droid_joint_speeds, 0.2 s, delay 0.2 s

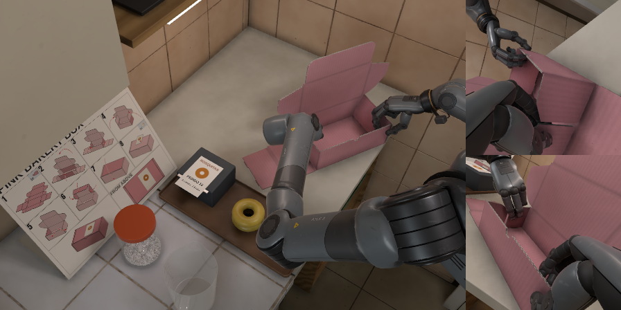R joints -8 33 -11 111 53 -51 -15, 490 -223 957, 5 26 -96, 86 48 17, 17, tips 19 33 121, 25 64 123, 6 68 123, -13 40 63. L joints 31 27 -46 84 72 -44 -84, 589 -3 944, 50 -20 -84, 26 96 -7, 0, tips 15 -41 122, 24 -55 124, 6 -53 124, -14 -43 57. Torso joints 850. Base. Camera -93 638 1995, 54 -32 -78, -50 -86 1

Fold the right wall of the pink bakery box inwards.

[0.00, 0.00, 0.00, 0.00, 0.01, 0.00, -0.01, 1.00, 0.000, 0.012, -0.005, -0.002, -0.014, -0.003, 0.000, -0.016, -0.006, 0.000, 0.001, -0.010, 0.00, 0.00, 0.00, 0.00, -0.01, 0.00, 0.01, 1.00, 0.000, 0.000, 0.000, 0.000, 0.000, 0.000, 0.000, 0.000, 0.000, 0.000, 0.000, 0.000, 0.000, 0.000, 0.000, 0.00]
